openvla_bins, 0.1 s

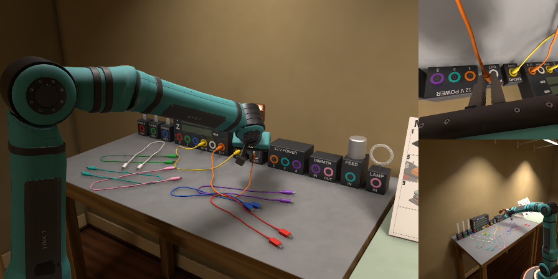R 148 46 1274, 19 43 88, -97 -6 24, 10. Camera 561, -3 -94 -34

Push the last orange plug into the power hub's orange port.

136 132 135 129 142 133 0
